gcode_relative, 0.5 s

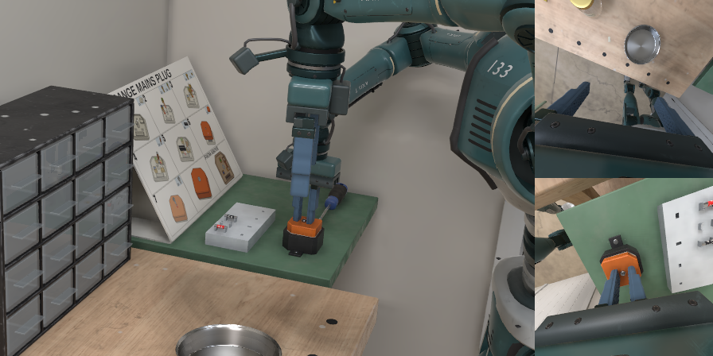R 388 -284 63, 1 -1 -100, 97 -25 1, 16. L 364 262 341, 0 0 -100, 0 -100 0, 110. Base. Camera 304 1292 694, 9 -94 -34, -99 -13 7

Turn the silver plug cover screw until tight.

T1 G91 G1 X-5.6 Y1.2 Z44.4 A0.0 B0.0 C0.0 S65.5
